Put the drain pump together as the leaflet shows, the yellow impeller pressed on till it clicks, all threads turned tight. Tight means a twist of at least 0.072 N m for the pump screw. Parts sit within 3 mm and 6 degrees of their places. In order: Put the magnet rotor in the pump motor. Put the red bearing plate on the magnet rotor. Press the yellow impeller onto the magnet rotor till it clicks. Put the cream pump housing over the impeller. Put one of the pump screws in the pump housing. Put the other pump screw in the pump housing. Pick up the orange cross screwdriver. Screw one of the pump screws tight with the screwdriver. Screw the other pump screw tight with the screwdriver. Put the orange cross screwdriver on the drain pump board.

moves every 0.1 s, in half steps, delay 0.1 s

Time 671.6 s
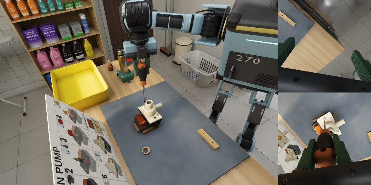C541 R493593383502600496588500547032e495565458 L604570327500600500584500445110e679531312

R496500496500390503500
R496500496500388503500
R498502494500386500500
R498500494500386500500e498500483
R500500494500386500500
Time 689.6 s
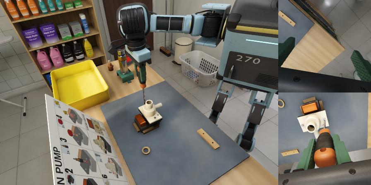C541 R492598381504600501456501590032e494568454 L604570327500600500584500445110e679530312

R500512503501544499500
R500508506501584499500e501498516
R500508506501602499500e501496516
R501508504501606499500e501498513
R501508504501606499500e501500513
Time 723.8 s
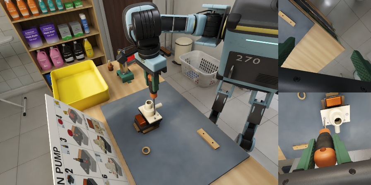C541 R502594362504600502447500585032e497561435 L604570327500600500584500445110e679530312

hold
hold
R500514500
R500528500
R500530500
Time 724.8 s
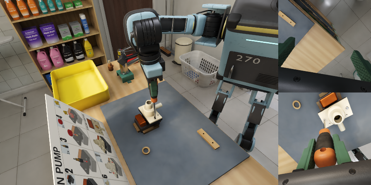C541 R502599363505600500502500600032e496563438 L604570327500600500584500445110e679530312

R501504504500612500500e496498514
R503504503500612500500e498492513
R501504501500612500500e502478517 Le500500500
R503504500499612499500
R503504500500612500500e502484509
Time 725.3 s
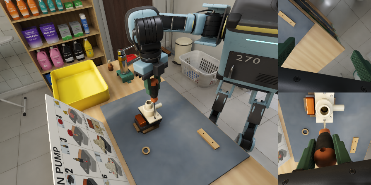C541 R503599364502600496588500548032e496560441 L604570327500600500584500445110e679530312

R504504499500610500500
R503504497500610500500
R503504497499608501500
R503504497499610501500e503488497
R502504496499612501500
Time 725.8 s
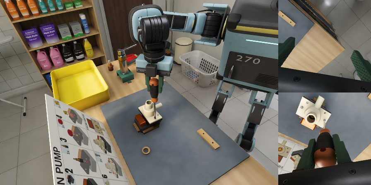C541 R505599364498600497585500448032e496557441 L604570327500600500584500445110e679530312

R500504494500612500500
R500504494500612500500e503492489
R500504494499614501500
R498504494499616501500e505488490
R496504496500616500500
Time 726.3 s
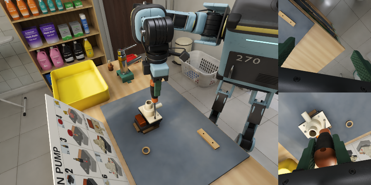C541 R505599362496600501494501400032e497554438 L604570327500600500584500445110e679530312

R496504496500616500500
R496504496500614500500e505488490
R496504496500616500500
R497498497500584500500
R499490499500528500500
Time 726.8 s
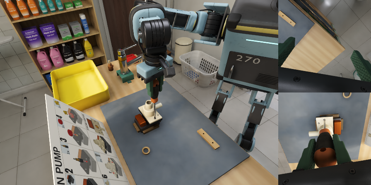C541 R504599361498600505413501451032e499552436 L604570327500600500584500445110e679530312

R500478500499470501500
R503468503499422501500e503488503
R504472504501396501500e501494504
R504486504501388501500e498502507
R501500504500388500500e495510510
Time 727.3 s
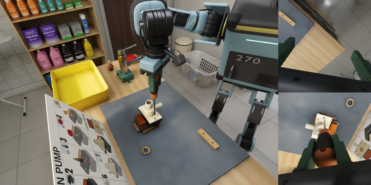C541 R505593362495600502465500406032e499551437 L604570327500600500584500445110e679530312

R500500503500388500500
R500500506500388500500
R500498506500386500500e495510515
R498500504500386500500
R497500503500388500500
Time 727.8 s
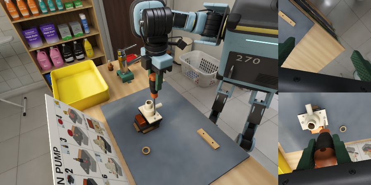C541 R505593363497600497566500424032e497555440 L604569327500600500584500445110e679530312

R497500503500388503500e497510508
R494500502500388503500
R494500502500388500500e498506504
R496500501500390500500
R496500498499390501500
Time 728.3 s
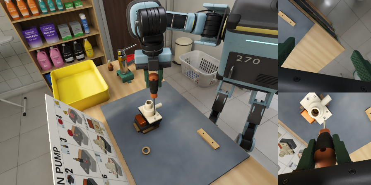C541 R503593364501600495598500521032e496557441 L604569327500600500584500445110e679530312

R496500498500388503500e499508493
R496500498501386501500
R496498496500388500500e502500490
R498500494500388500500
R499500496499386501500
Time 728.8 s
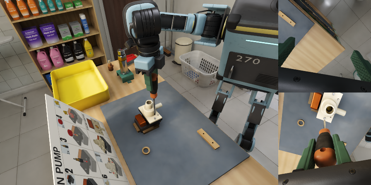C541 R502593363505600499518500598032e496559438 L604570327500600500584500445110e679531312

R500500494499386501500
R500500497499388501500e501504483
R502500496499408501500
R501500499500454500500
hold
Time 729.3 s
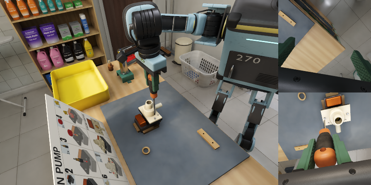C541 R503594362504600502447500585032e497561435 L604570327500600500584500445110e679530312

R500498500500498500500
hold
hold
R499514499
R499528499
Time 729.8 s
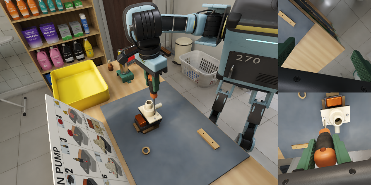C541 R502595362504600502446500584032e497561435 L604570327500600500584500445110e679530312

R500530500
R500522500500508500500e498502507
R500510503500546500500e498496510
R498504504500590500500e496498514
R498504504500610500500
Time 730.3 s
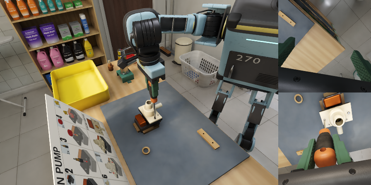C541 R502599362505600501479500598032e496562437 L604570327500600500584500445110e679530312

R500504503500614500500
R500504503500614500500e498494515
R501504501500612500500
R501504501499614499500
R503504500499612501500e499494511 Le501502501
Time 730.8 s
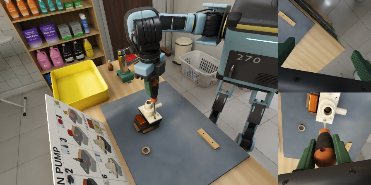C541 R503599363503600497576500565032e496561440 L604570327500600500584500445110e679530312

R503504500499612501500
R504504499499612501500
R503504497497612500500e501492504
R502504496499612499500
R502504496499614501500e503488497
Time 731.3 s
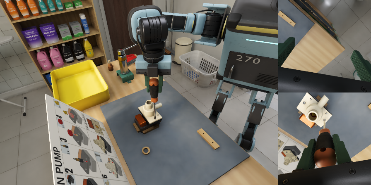C541 R504599364499600496594500465032e496559441 L604570327500600500584500445110e679530312

R502504496499614501500
R500504494499614501500
R499504493499606501500e503492489
R499504496499568501500
hold
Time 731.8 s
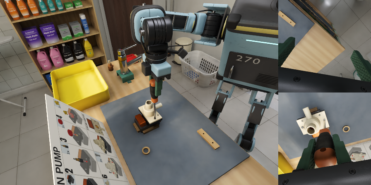C541 R505599363496600499529501404032e497557439 L604570327500600500584500445110e679530312

hold
hold
R497504497500542500500
R498504494500574500500
R499504496500554500500e503490495
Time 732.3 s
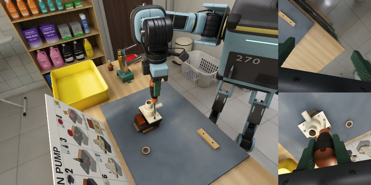C541 R505599362496600501502501400032e497556438 L604570327500600500584500445110e679530312

hold
hold
hold
R497502500499496501500
R497500500499486501500
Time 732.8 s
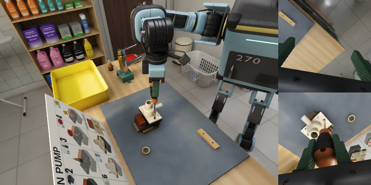C541 R505599362495600501496501400032e497555438 L604570327500600500584500445110e679530312

R497498500
hold
R500498500499498501500
hold
R499494499500500500507
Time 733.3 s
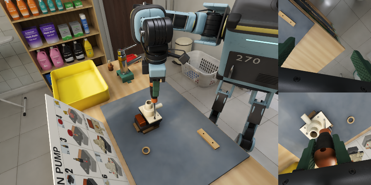C541 R505599362495600500501500400032e497556438 L604570327500600500584500445110e679530312

R499472499500500500500
R499446501500502503500
R494422505500514506500
R482414510501526507500
R449440527504532510500
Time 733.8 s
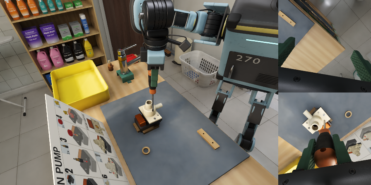C541 R502583363492600501491500400032e499550437 L604570327500600500584500445110e679530312

R417474542504534510500e500488527
R399494552504534510500e497496535
R393498555504532510500
R392500556505532512500
R395502556505534512500
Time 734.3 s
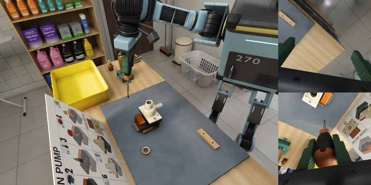C541 R476580377484598509460501408032e498549445 L604570327500600500584500445110e679530312

R402508552505534512500
R409518549505532512500e497508508
R433542536506532510500e497512505
R456568523506534510500e494522502
R478594511508534509500e492532497
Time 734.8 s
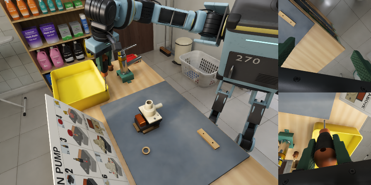C541 R455589388479596519433500426032e497553447 L604570327500600500584500445110e679530312

R494610505509532508500e492538494
R500614503509532508500e494540490
R503610503507530507500e493538483
R501578501504518504500
R502546496500506500500
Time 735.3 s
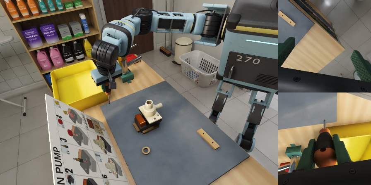C541 R454617389480593532415500447032e495563443 L604570327500600500584500445110e679530312

R517532474489502494500
R533532449479500489500
R537544440474498483500
R536552441473498481500
R533558447470500481500
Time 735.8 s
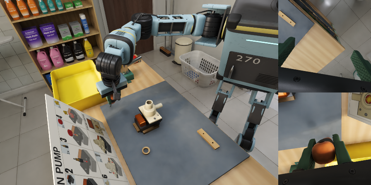C541 R462627377490598516415500447032e495568441 L604570327500600500584500445110e679530312

R531564451471500483500e497526500
R524566460479500489500
R519566467489500494500
R516566475
R511558482496498498500
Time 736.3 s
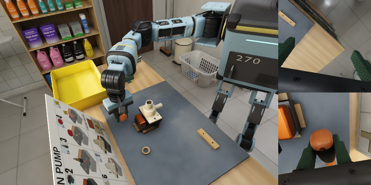C541 R469646366500600501415500447032e495576438 L604570327500600500584500445110e679530312

R506544489
R503528495
R502512496
R501504499
hold
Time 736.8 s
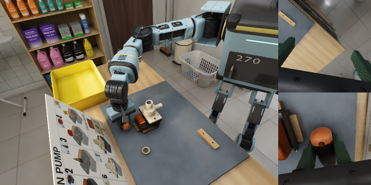C541 R470651365500600500415500447032e495579436 L604570327500600500584500445110e679530312

hold
R500510500
R500518500500500500516
R500514500
hold
hold
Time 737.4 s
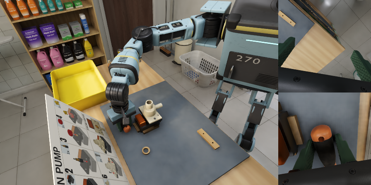C541 R470654365500600500416500447048e495580435 L604570327500600500584500445110e679530312

R500496500
R500470500e498482504
R500438500e497468505
R500424500e498466510
R500422500500500500540e500468508
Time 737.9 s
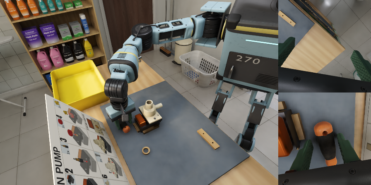C541 R470643365499600500415500447048e495574437 L604570327500600500584500445110e679530312

R503422500500500500540
R510420502499500499540
R522416507500502497540
R533410510501502499540
R539406514501500501540e502460520
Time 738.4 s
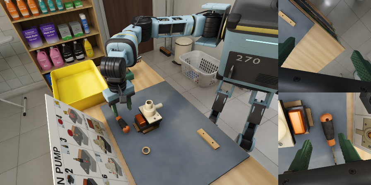C541 R473622366500600500415500447066e495566441 L604570327500600500584500445110e679530312

R536414513500500500537e505462517 Le497506497
R522448507
R507486502
hold
hold
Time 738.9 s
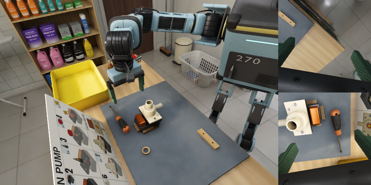C541 R479608368500600500415500447110e495561444 L604570327500600500584500445110e679531312

hold
hold
hold
hold
hold
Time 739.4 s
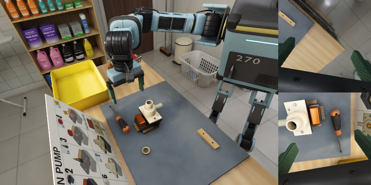C541 R479608368500600500415500447110e495561443 L604570327500600500584500445110e679531312

hold
hold
hold
hold
hold
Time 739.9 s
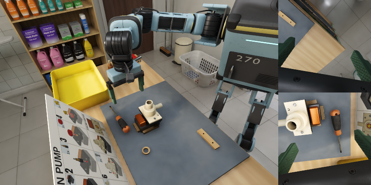C541 R479608368500600500415500447110e495561443 L604570327500600500584500445110e679531312

done
